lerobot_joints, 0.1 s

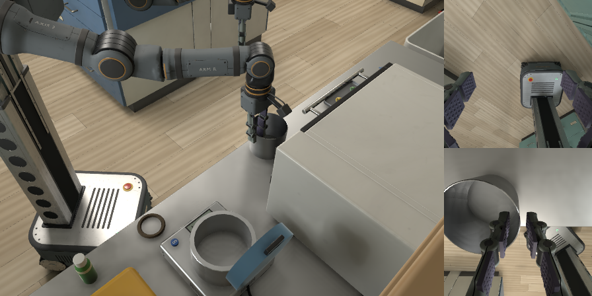R joints 63 -4 29 -5 -90 50, 687 -185 92, 5 -5 -100, -72 -69 0, 22. L joints 51 0 56 0 -107 0, 641 217 119, 0 0 -100, 0 -100 0, 106. Torso joints 784. Camera 618 -907 844, -2 66 -75, 100 4 1
{"right_j1.pos": 63.0, "right_j2.pos": -4.1, "right_j3.pos": 29.4, "right_j4.pos": -4.7, "right_j5.pos": -89.6, "right_j6.pos": 49.5, "right_grip.pos": 21, "left_j1.pos": 50.9, "left_j2.pos": -0.1, "left_j3.pos": 56.5, "left_j4.pos": -0.1, "left_j5.pos": -107.3, "left_j6.pos": -0.1, "left_grip.pos": 100, "t1.pos": 784.4}

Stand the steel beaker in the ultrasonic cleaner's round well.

{"right_j1.pos": 62.6, "right_j2.pos": -4.2, "right_j3.pos": 30.4, "right_j4.pos": -4.7, "right_j5.pos": -90.2, "right_j6.pos": 49.5, "right_grip.pos": 21, "left_j1.pos": 50.9, "left_j2.pos": -0.1, "left_j3.pos": 56.5, "left_j4.pos": -0.1, "left_j5.pos": -107.3, "left_j6.pos": -0.1, "left_grip.pos": 100, "t1.pos": 784.3}
